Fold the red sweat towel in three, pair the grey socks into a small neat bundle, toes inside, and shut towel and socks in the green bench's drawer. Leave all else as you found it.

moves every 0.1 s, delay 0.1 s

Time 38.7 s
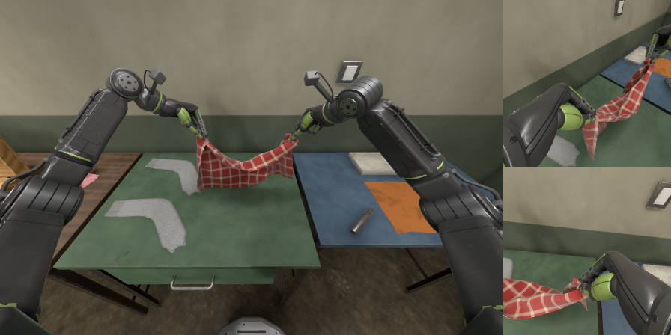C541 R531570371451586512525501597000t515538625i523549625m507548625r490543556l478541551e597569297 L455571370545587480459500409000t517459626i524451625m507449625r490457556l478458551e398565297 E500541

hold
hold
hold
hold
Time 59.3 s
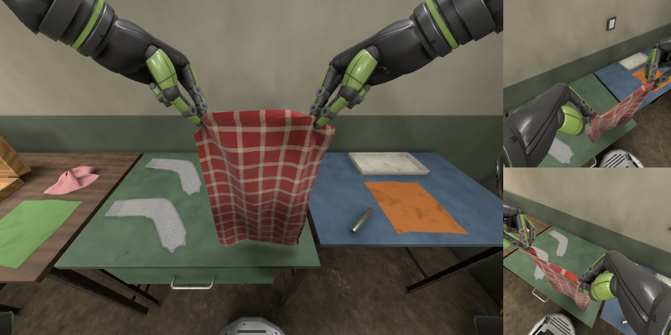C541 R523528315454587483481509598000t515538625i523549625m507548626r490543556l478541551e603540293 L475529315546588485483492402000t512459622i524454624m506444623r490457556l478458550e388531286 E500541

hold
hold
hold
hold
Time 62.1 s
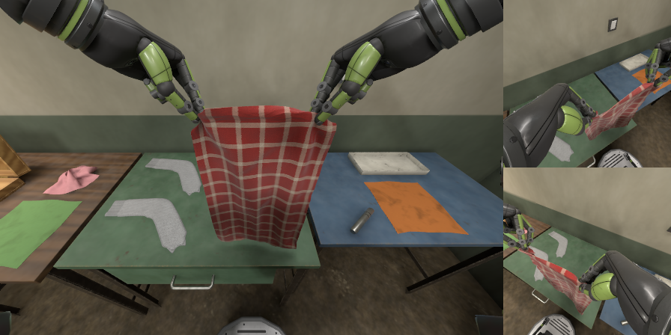C541 R523527315454587483481509598000t515538625i523549625m507548626r490543556l478541551e603539292 L474528315546587485484491402000t512459622i524454624m506444623r490457556l478458550e388530285 E500541

hold
hold
hold
hold
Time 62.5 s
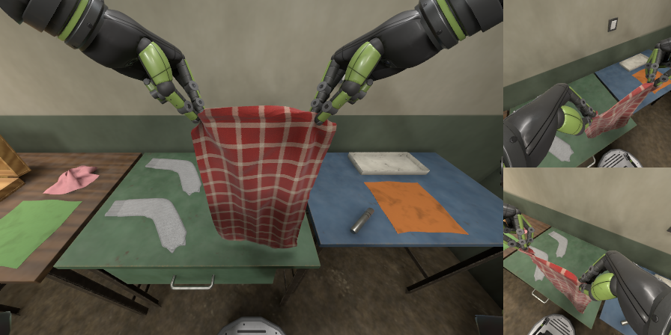C541 R523527315454587484481509598000t515538625i523549625m507548626r490543556l478541551e603539292 L474528315546587485484491402000t512459622i524454624m506444623r490457556l478458550e388530285 E500541

hold
hold
hold
hold
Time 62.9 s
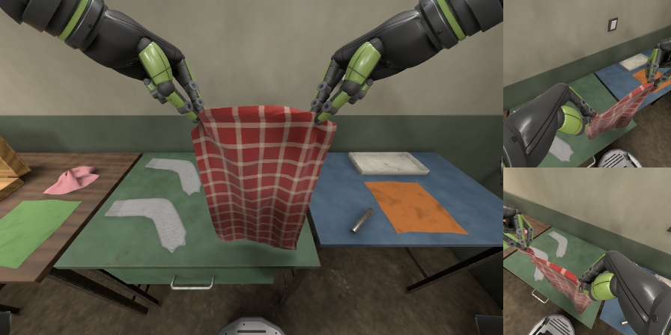C541 R523527315454587484481509598000t515538625i523549625m507548626r490543556l478541551e603539292 L474528315546587485484491402000t512459622i524454624m506444623r490457556l478458550e388530285 E500541

hold
hold
R500499498 L500499498
R500503494499500500500 L500503493498500500500
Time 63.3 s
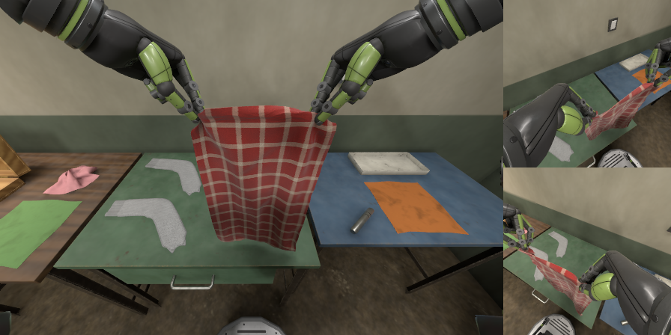C541 R523527315454587484481509598000t515538625i523549625m507548626r490543556l478541551e603539292 L475528315546587485484491402000t512459622i524454624m506444623r490457556l478458550e388530285 E500541

R500508488498500500500 L500508488497500500500
R500516483496500500500 L500516484496500500500
R500522484495500500500 L500522484495500500500
R500525497 L500526497
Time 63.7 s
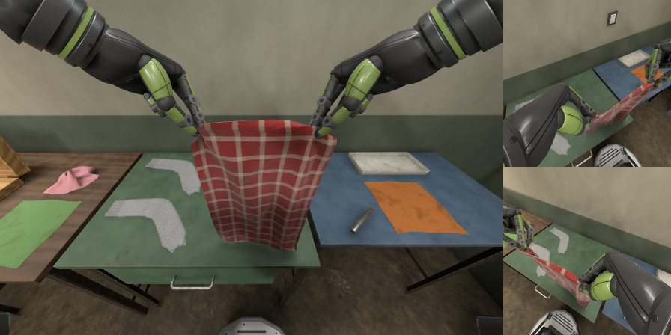C541 R523532310454586480481513597000t515538625i523549625m507548626r490543556l478541551e604541291 L475533310547586481484487402000t512459622i524454624m506444623r490457556l478458550e387532284 E500541

R500525514499501500500 L500526514499499500500
R500525527501501500500 L500525528502499500500
R500525534503501499500 L500524534503499500500
R500525536504502499500 L500525536504499501500
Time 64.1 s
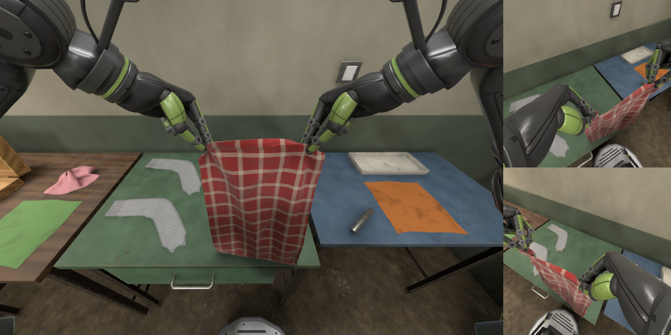C541 R523543318454586480482514597000t515538625i523549625m507548626r490543556l478541551e607548291 L475545317547586481485486402000t512459622i524454624m506444623r490457556l478458550e385538285 E500541

R500524535504502500500 L500524535504498501500
R500524535504502500500 L500524535504498500500e501513504
R500525536504502500500 L500525536504498500500
R500526538504502500500 L499526539504498500500
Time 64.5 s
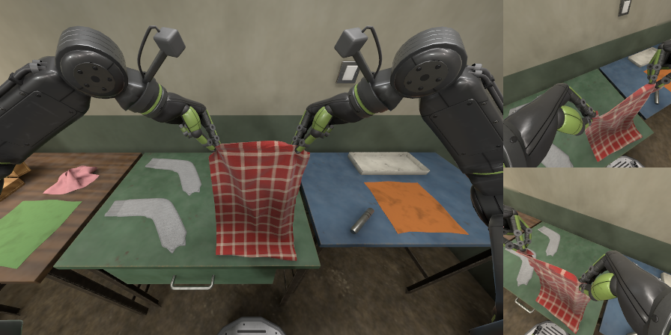C541 R523555334454588485485509598000t515538625i523549625m507548626r490543556l478541551e606556291 L475556333546587486487491401000t512459622i524454624m506444623r490457556l478458550e385545287 E500541

R500526539504502500500 L499526540504498500500
R500526540504502500500 L499526540504498500500
R500526538504502500500e494511504 L500525538504497500500
R500524529504502500500e496509502 L500523530504497500500
